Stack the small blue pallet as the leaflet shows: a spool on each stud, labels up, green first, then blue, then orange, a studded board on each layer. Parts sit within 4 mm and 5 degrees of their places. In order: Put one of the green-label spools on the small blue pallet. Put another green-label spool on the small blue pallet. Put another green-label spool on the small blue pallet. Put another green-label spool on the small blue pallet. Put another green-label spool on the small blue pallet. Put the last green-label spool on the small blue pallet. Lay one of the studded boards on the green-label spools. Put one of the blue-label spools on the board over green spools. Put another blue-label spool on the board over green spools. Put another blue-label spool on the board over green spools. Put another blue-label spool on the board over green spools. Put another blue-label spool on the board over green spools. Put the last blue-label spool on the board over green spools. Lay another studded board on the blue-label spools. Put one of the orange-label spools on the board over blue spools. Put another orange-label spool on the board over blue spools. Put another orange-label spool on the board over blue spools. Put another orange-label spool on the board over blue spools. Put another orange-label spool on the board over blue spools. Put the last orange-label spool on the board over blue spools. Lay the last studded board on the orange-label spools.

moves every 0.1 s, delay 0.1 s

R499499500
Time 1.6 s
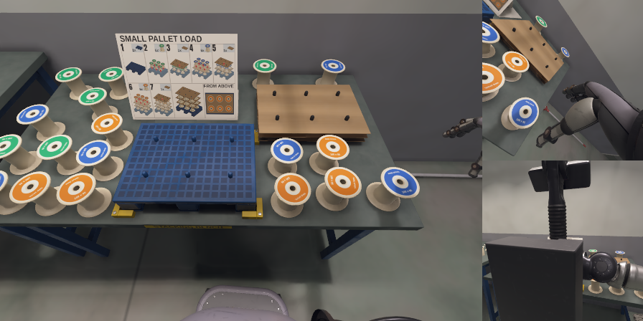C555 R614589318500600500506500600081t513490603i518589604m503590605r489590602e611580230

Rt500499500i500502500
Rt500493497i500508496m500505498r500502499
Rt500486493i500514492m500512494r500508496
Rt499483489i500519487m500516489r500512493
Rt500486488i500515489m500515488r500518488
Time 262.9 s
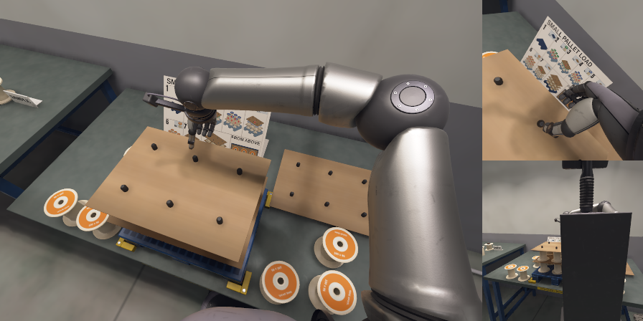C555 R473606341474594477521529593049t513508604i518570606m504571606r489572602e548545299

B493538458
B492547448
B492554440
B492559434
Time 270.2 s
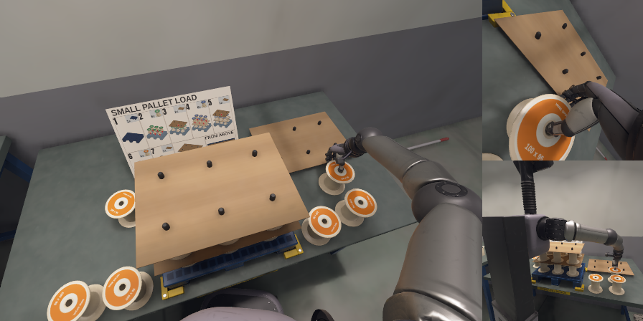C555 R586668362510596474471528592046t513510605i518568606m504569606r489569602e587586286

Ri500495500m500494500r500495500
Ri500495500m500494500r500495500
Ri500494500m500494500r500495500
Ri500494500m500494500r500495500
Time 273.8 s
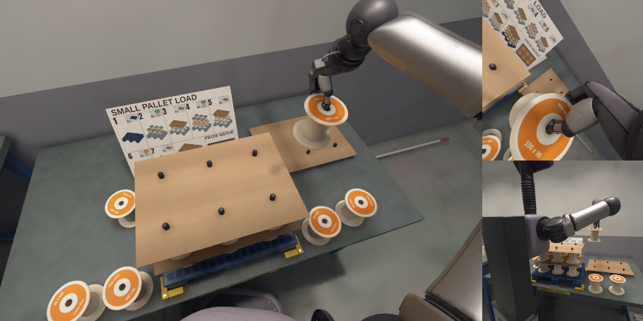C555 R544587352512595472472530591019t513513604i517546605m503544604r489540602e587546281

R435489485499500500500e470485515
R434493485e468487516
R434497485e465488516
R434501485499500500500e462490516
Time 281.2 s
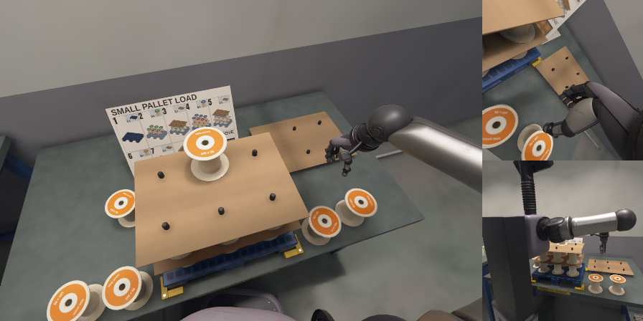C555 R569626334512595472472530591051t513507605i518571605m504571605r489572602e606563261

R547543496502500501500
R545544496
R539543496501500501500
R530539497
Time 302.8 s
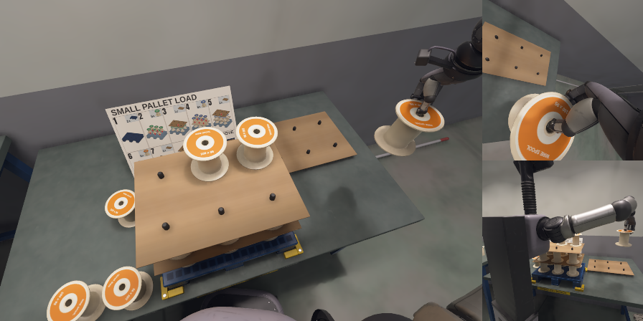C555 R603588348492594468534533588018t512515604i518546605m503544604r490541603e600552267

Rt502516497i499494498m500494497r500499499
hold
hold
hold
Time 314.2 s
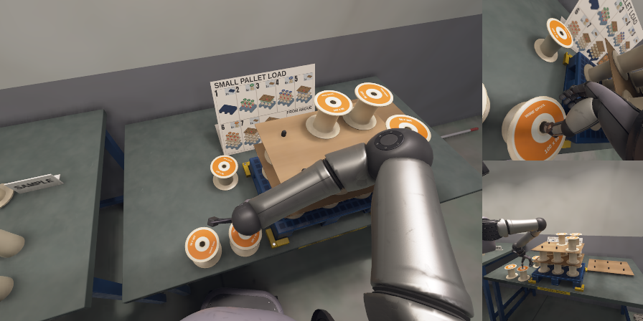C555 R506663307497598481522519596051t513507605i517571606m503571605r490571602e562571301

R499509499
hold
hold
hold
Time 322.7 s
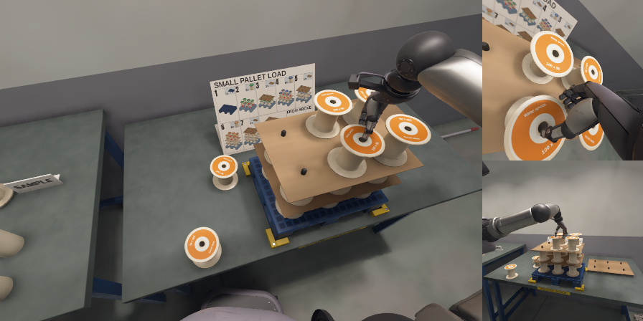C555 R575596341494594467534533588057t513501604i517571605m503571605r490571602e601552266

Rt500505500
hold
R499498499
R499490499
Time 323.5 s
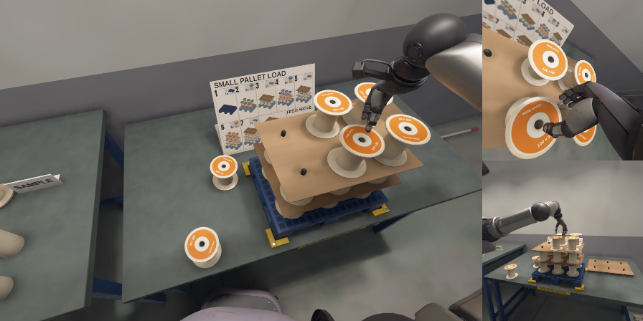C555 R574590341494594468534532588051t513507604i517571605m504571605r490572602e600551266

R455471512502497500500e480484521
R445480515502496500500e475485526
R440488517502495500500e471487528
R438496517503495499500e469489528
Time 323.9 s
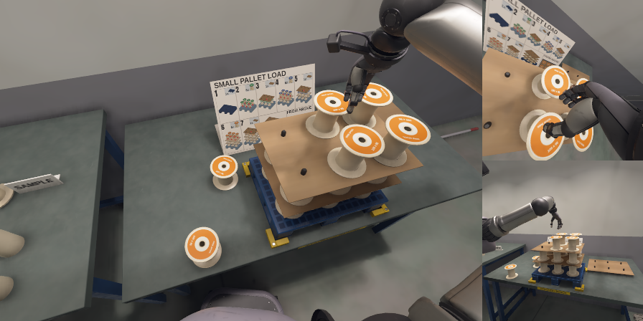C555 R558579346496595470530530591051t513507604i517571605m504571605r490572602e594544273

R437502517503495499500e468492527
R438508517504495500500e467495527
R439513516504494500500e466498526
R441519516504494500500e466502525
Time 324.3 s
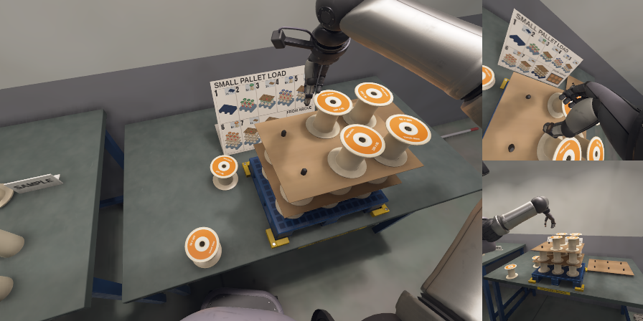C555 R536580352498596473525526593051t513507604i517571605m504571605r490572602e582541283

R442523515504494500500e465505524
R444528515504494500500e465508523
R447533514504494500500e465512522
R451538513504494500500e467515520
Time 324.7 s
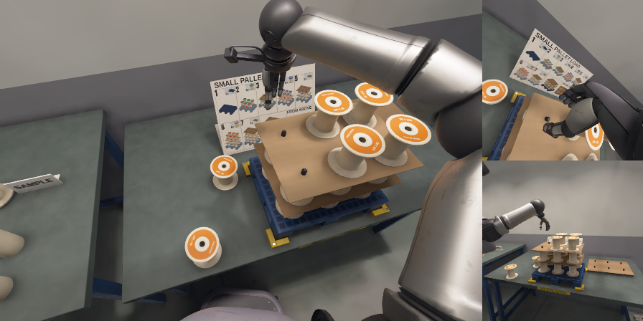C555 R516589358500597478517522596051t513507604i517571605m504571605r490572602e569542292

R454542512504494500500e468519518
R458546510504495501500e470520516
R461549509504495501500e471524515
R467553508504495501500e475527513
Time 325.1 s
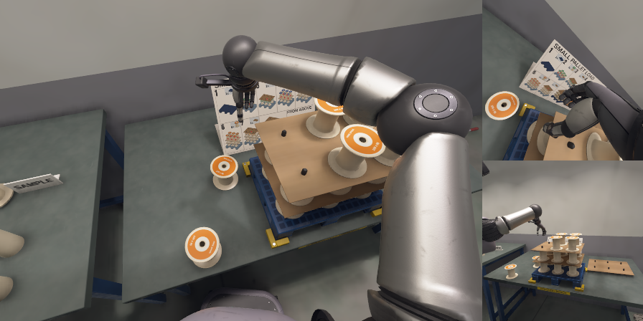C555 R500605363502598482511518598051t513507604i517571605m504571605r490572602e557548299

R471555507504494500500e475530512
R476558505503494500500e479532509
R479559504503495500500
R484561503503495501500
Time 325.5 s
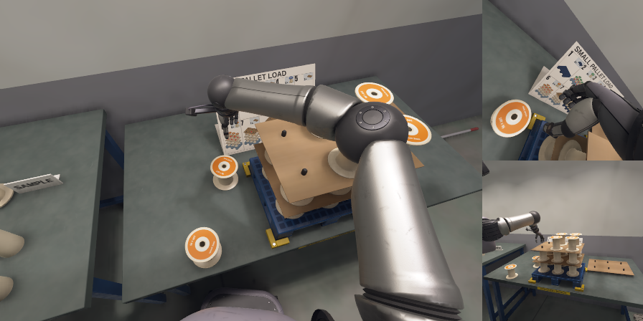C555 R490625365503599485504514599051t513507604i517571605m504571605r490572602e548559303

R488560502503496501500
R492554501503496501500
R495546500e490531500
R498535500502498500500e494525499
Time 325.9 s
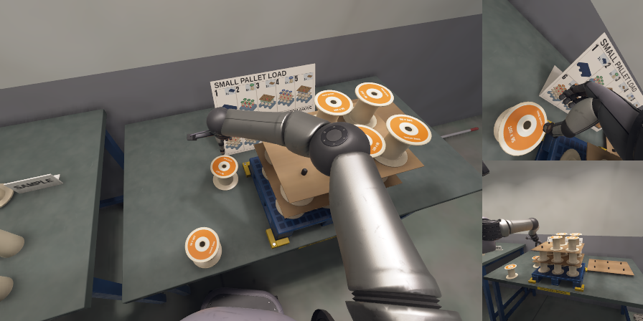C555 R486646367503599489498511599051t513507604i517571605m504571605r490572602e541570304

R499525499
R500513499
hold
hold
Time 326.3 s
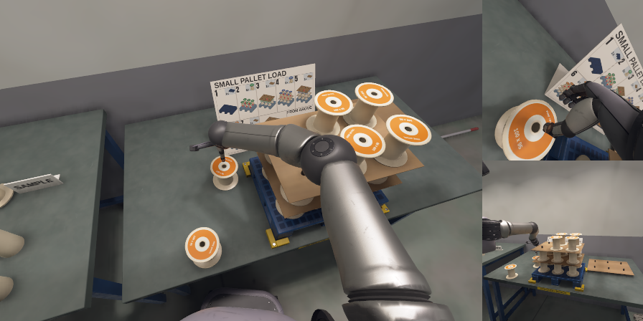C555 R485655366503599490497510599051t513507604i517571605m504571605r490572602e539577304

hold
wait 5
R500508499500500501500
R500517498
R499523497
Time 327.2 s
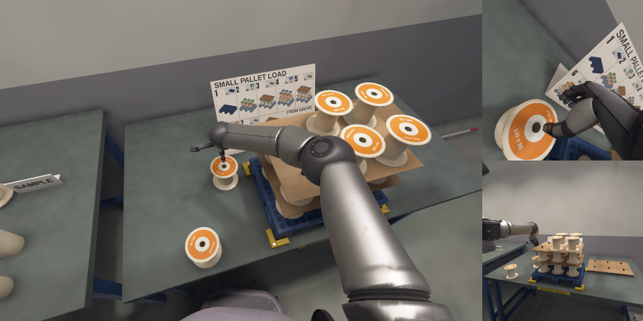C555 R486657367502599490497510599051t513507604i517571605m504571605r490572602e539578304

R499524498
R499520499
R499515499
R500508499
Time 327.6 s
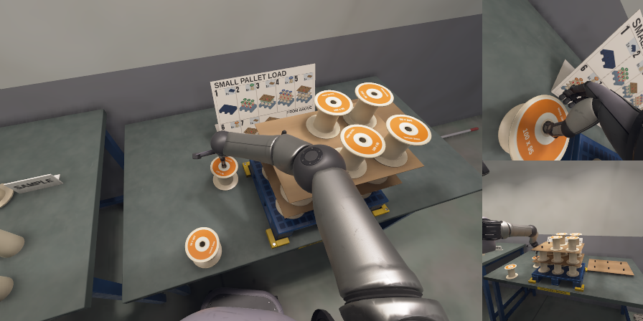C555 R485665366502599490497510599051t513507604i517571605m504571605r490572602e536583303

hold
hold
hold
Rt500505500i500496500m500496500r500496500
Ri500495500m500495500r500495500
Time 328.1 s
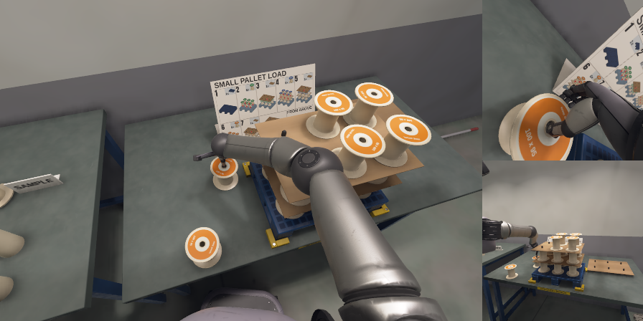C555 R485667366502599490497510599051t513508604i517571605m504571605r490572602e536584303

Rt500505500i500495500r500495500
Rt500505500i500495500m500495500r500495500
Ri500495500m500495500r500495500
Rt500504500i500495500m500495500r500495500
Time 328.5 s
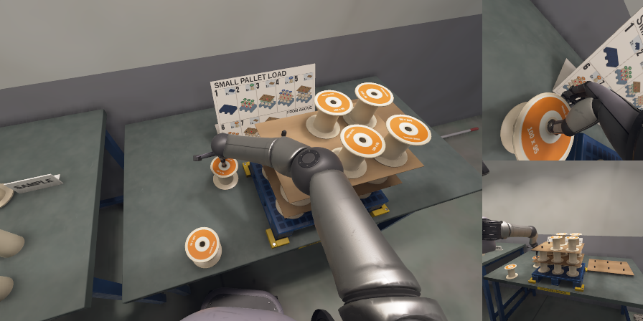C555 R485667366502599490497510599039t513513604i517564605m504565605r490565602e536584303

Rt500504500i500495500m500495500r500495500
Rt500504500i500495500m500496500r500496500
Rt500499500i501500500m500496500r500496500
Ri500501500m500496500r500496500
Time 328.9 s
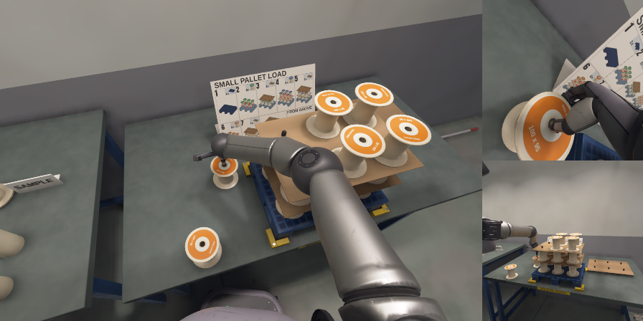C555 R486666366502599490497510599031t513516605i517560605m504559605r490560602e536584303

Rm500496500r500496500
Rm500496500r500496500
Rm500496500r500496500
Rm500496500r500496500
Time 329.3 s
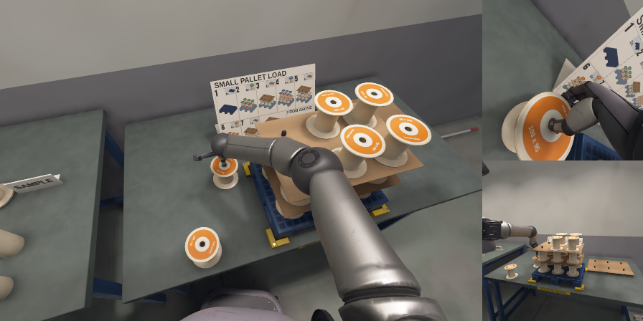C555 R486666366502599490497510599031t513514604i517561605m504554605r490555602e536584303

Rm500495500r500501500
Rm500498500
Rt500508499i500497499m500500499r500499500
Rt500514498i500494499m500499499r500499500
R499498499t501517497i500492498m500497498
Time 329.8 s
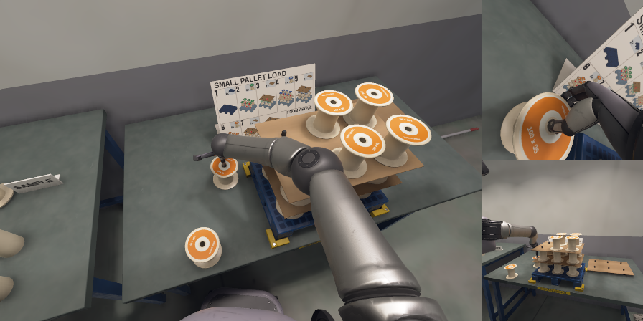C555 R485667366502599490497510599030t513514604i517560605m504552605r490555602e536584303

R499491500t500514497m500495498r500498499
R500481500t500514497i500493499m500494498r500497499
R500468500r500499500e510480504
R500457499t501511498i500494499m500495499e513473504
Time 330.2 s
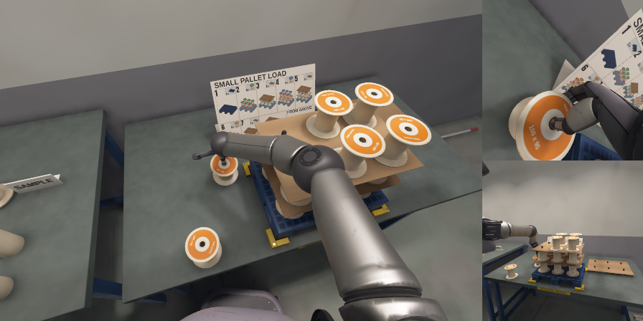C555 R485664366502599490497510599020t513521604i517556604m504550604r490552601e536583303

R500446499m500495499r500499500e515467503
R500439499e516466501
R500435499498500500500t501513497
R501435499497500500500
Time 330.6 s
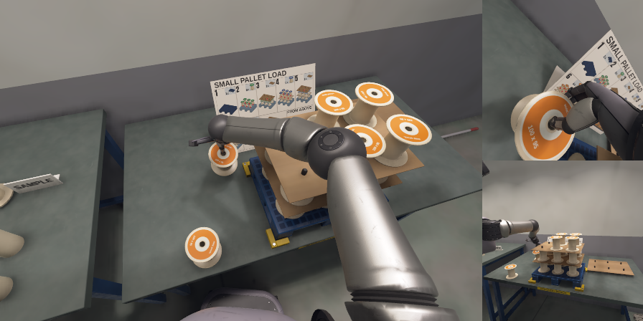C555 R485646366502599490497510599019t513520604i518554604m503549605r490552602e541571304

R503435499496500499500
R505436499495500499500e508471495
R508436499495500499500e507474495
R512437498494500499500e508476494
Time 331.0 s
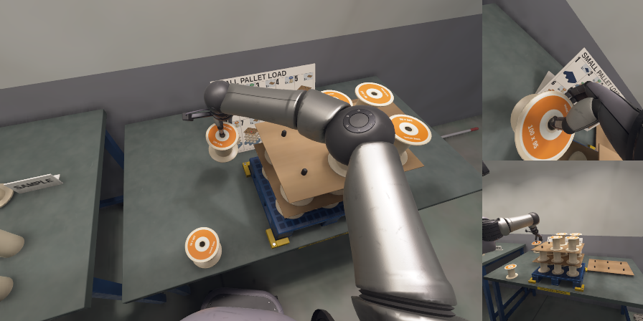C555 R487623366502599486497514599019t513520604i518554604m503549605r490551602e545560303

R518438498494500499500e509475493
R523440498494500499500e511477492
R530444498495500499500
R537450497495499499500
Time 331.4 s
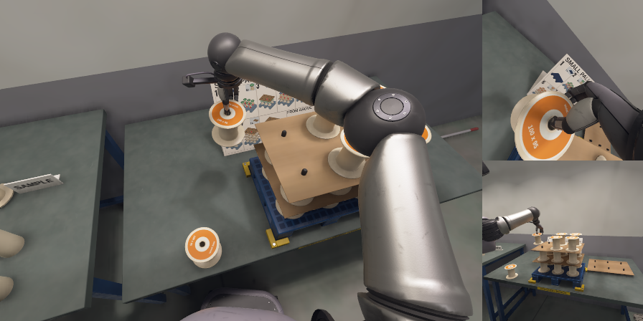C555 R493601366503598479498521598019t513520604i518554604m503549605r490551602e548551301

R547460497495500499500
R554471496494500500500e531492490
R558486496495500499500e535499490
R558499496495500499500e537506489
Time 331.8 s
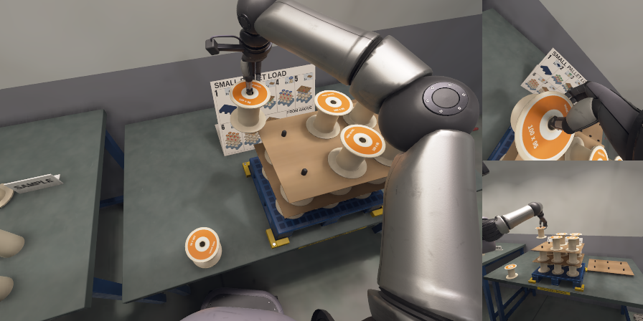C555 R509586365504596473498527596019t513520604i518554604m503549605r490551602e557545298

R552510496496500499500
R542516496
R528517497
R515515498499500499500
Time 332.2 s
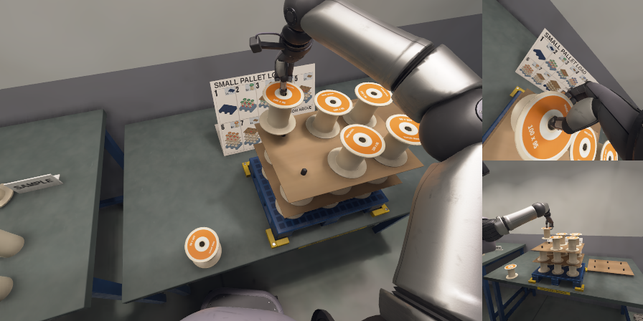C555 R528588364505595468498532595019t513520604i518554604m503549605r490551602e569547294

R505509499
hold
R499500499500500500500
hold
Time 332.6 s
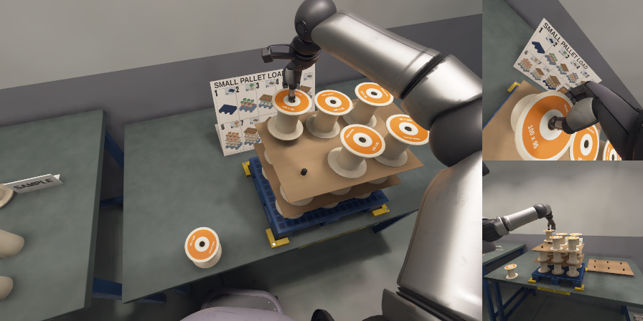C555 R532593364505594467498533594019t513520604i518554604m503549605r490551602e572549293

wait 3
R498499499
hold
hold
R497501497
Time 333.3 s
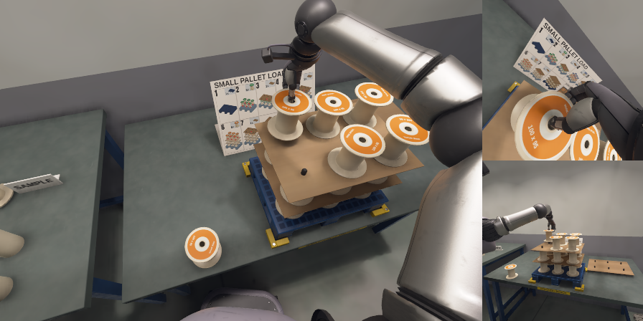C555 R532593364505594468498533594019t513520604i518554604m503549605r490551602e572549293

R497504495
R497508495
R498511496
R499512498
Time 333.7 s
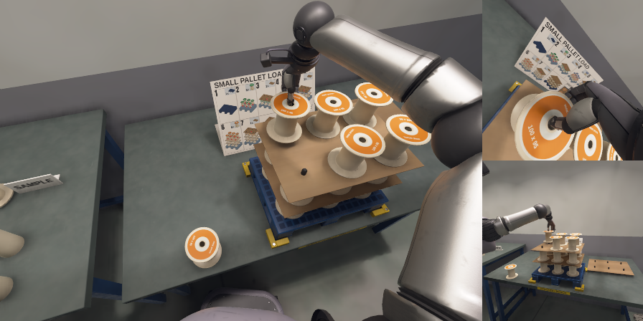C555 R531595363505594468498533595019t513520604i518554604m503549605r490551602e573549293

R499511499
R499509499
R499506499
hold
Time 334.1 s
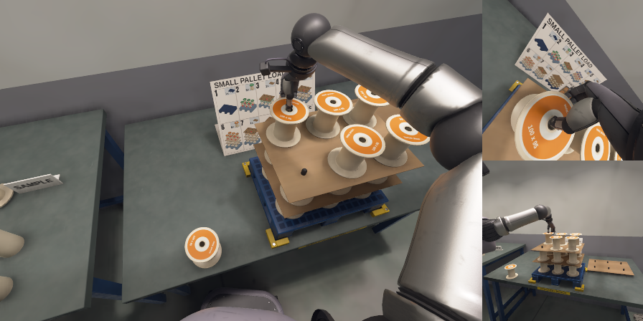C555 R531599363505594467498533594019t513520604i518554604m503549605r490551602e574550293

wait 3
Rt501510498i500497500
Rt500503500i500499500m500499500
R499499501t500499500i500501500m500501500r500501500
R499499502t500498500i500502500m500503500r500503500
R499499503500500499500t500497500i500503500m500504500r500504500
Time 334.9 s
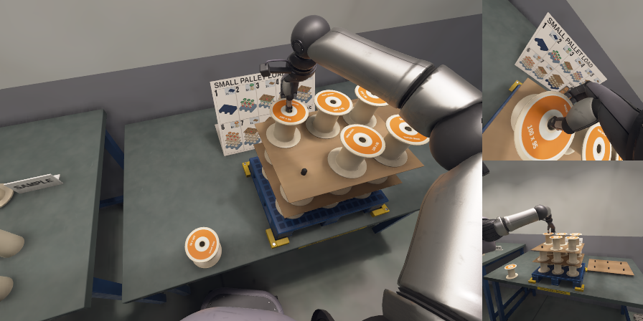C555 R531600363505594468498533594021t513519605i518555604m503549605r490551602e573551293

R499498503t500496500i500504500m500505500r500505500
R499497503t500489500i500513501m500516501r500515500
R499494502t500487500i500513501r500514501
R499489500t499488499m500514500r500512500
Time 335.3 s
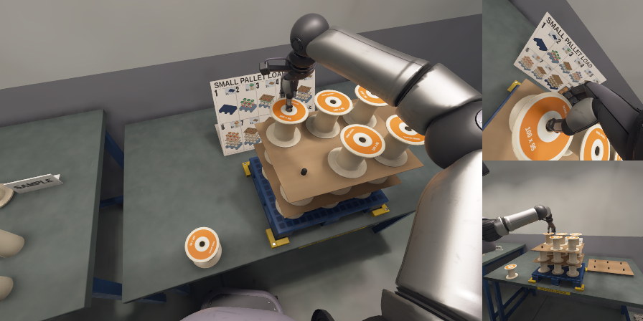C555 R531599364506594467498533594034t513513605i518561605m503557605r490559602e572551294

R499484499t500497500r500506500
R499486498t500501500
Rt500504500i500501500
hold
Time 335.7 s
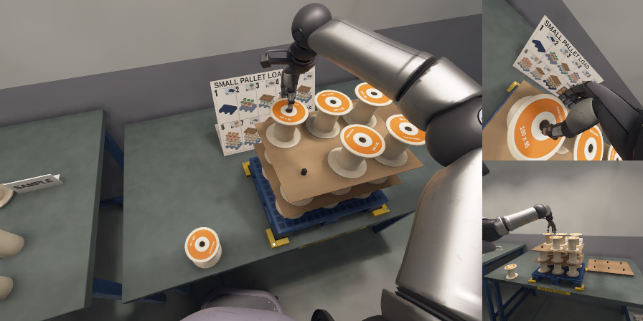C555 R532595365506594467498533594054t513504605i518570605m503571605r490571602e571549294

hold
hold
R499491499e499501501
R498481498
R495470495500499500500
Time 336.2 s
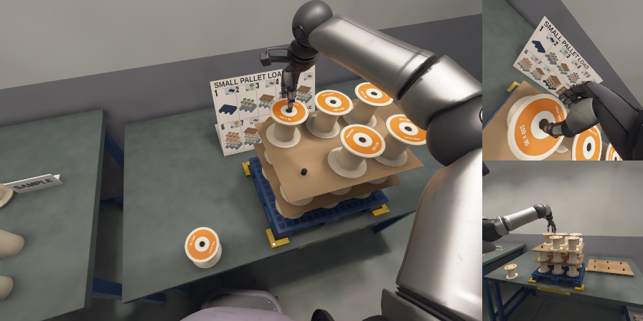C555 R532594365506594467498533594051t513507604i518571605m503571605r490571602e571549294

R490463490
R481465480500498500500
R472474469500497500500e503486492
R464489460501497501500e507490492
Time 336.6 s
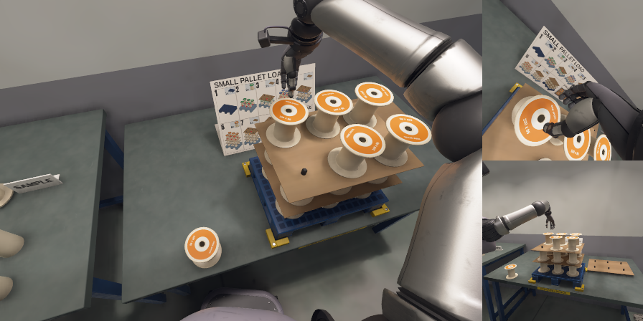C555 R529583361506594468497533594051t513507604i518571605m503571605r490571602e570544292

R459501455501497501500e507493493
R457512454501497501500e504495495
R457519454500496500500e500497498
R458525455500496500500e497499501
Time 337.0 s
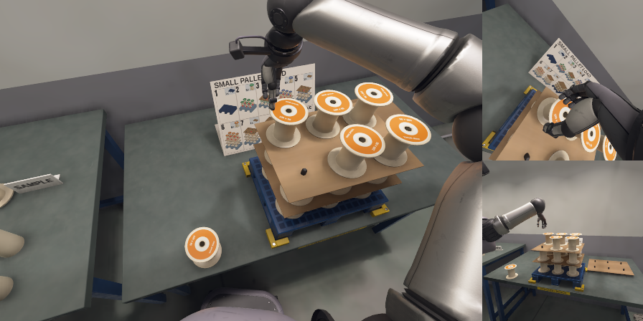C555 R517581349507595469493531595051t513507604i518571605m503571605r490571602e572541290

R459529456500496501500e494501504
R461533457500496501500e491502506
R462535459500496501500e487504509
R463538460500496501500e483505511
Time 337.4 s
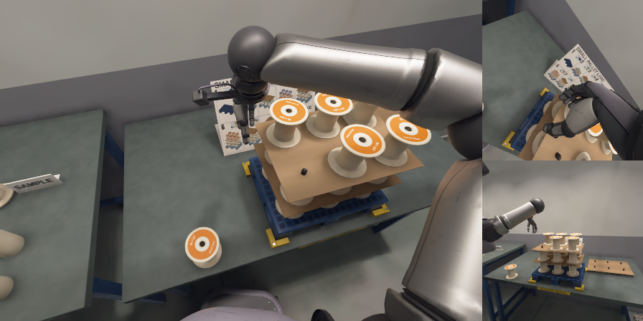C555 R501592331508595470488530594051t513507604i518571605m503571605r490571602e570541291

R465540462501496501500e480507512
R466543463501495501500e476509513
R468545465501495501500e473512514
R469548467500496501500e470515515
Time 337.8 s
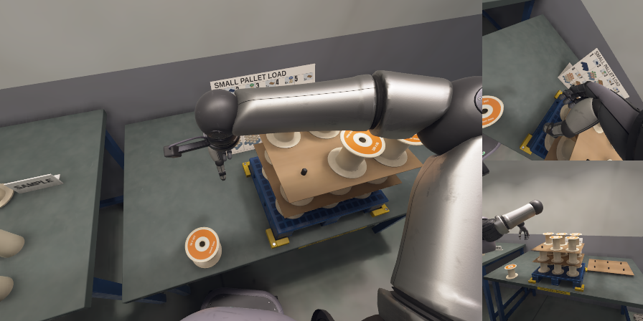C555 R489606317509595472482530594051t513507604i518571605m503571605r490571602e563543295

R471550469500496501500e467519515
R474553472500496501500e465522514
R476555475501496501500e466526513
R480557478501497501500e467530511
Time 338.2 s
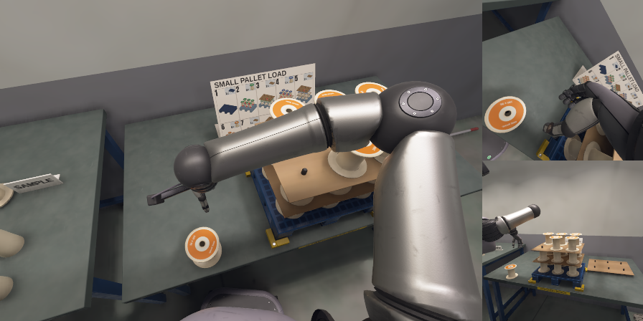C555 R478624306509596472477529593051t513507604i518571605m503571605r490571602e551549300

R483558482501497501500e470533509
R488554487501497501500e477534507
R493547491
R496536495
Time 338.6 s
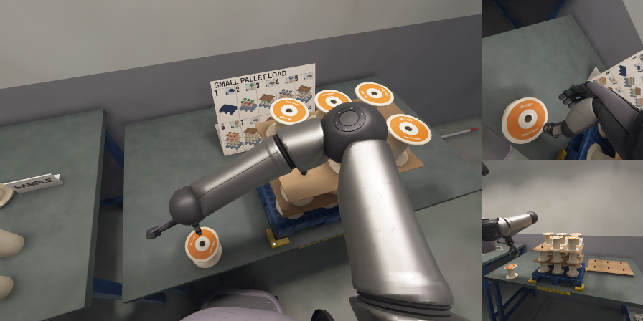C555 R472645299510596474473528592051t513507604i518571605m503571605r490571602e540561304

R498526497
R499514499
hold
hold
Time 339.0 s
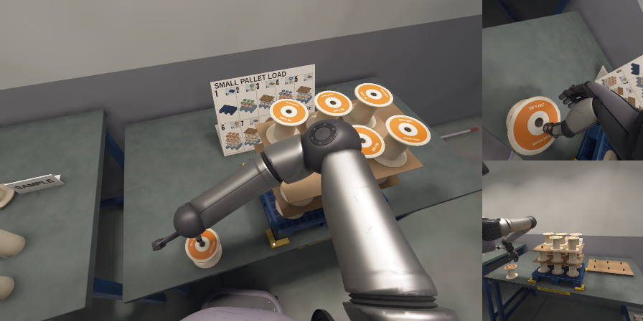C555 R471656298510596474472528592051t513507604i518571605m503571605r490571602e536568304

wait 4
R501500500
hold
hold
hold
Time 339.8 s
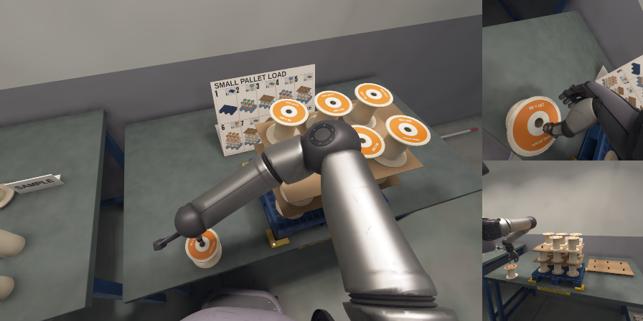C555 R471657298510596474472528592051t513507604i518571605m503571605r490571602e537568304

R499508499
R499517499
R499524499
R499525500
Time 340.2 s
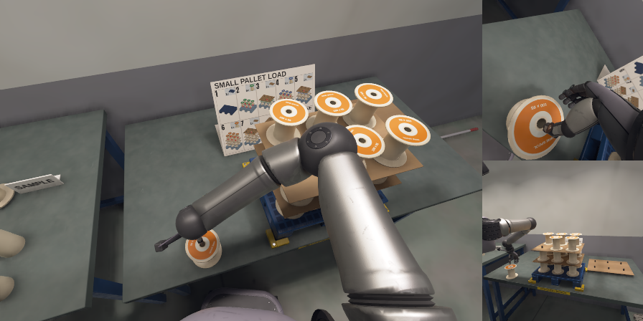C555 R471661298510596474472528592051t513507604i518571605m503571605r490571602e536570304

R499521500
R500516500
R500509500
hold
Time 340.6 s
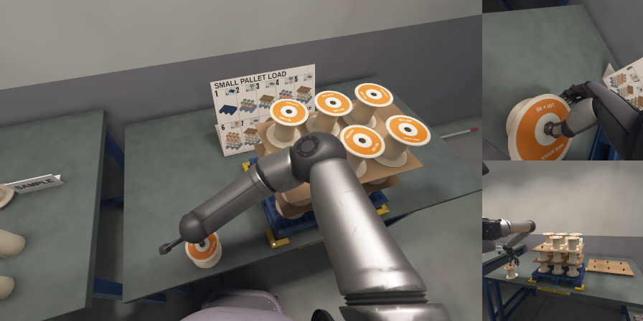C555 R471667298510596474472528592051t513507604i518571605m503571605r490571602e534575304

hold
hold
Rt500505500i500496500m500496500r500496500
Ri500495500m500495500r500495500
Rt500505500i500495500m500495500r500495500
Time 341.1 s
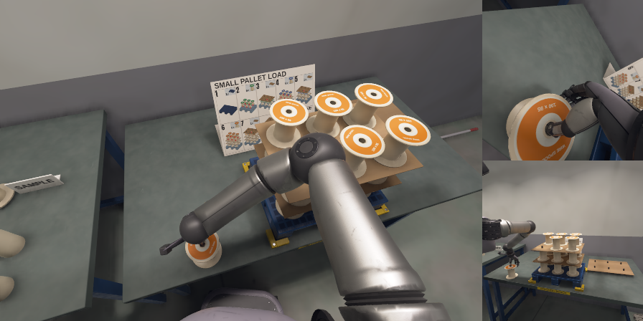C555 R471668298510596474472528592047t513509604i518569605m503569605r490569602e533576304

Rt500505500i500495500m500495500r500495500
Ri500495500m500495500r500495500
Rt500499500i500495500m500495500r500495500
Ri500494500m500495500r500495500
